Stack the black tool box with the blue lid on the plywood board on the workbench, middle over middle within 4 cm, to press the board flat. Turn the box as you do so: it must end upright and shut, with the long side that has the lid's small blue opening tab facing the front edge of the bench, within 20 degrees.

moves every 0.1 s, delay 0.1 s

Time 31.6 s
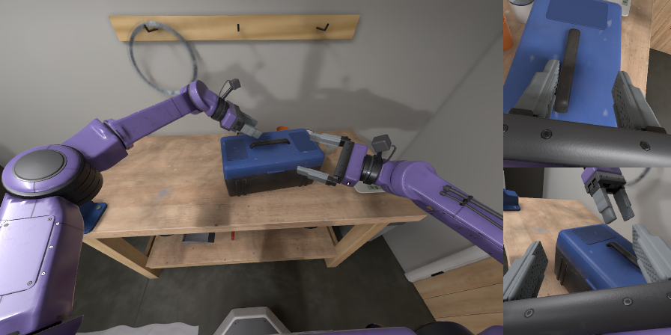C545 R536573336413507549542458580094e634583244 L506583378580557516519500402060e419556298

done
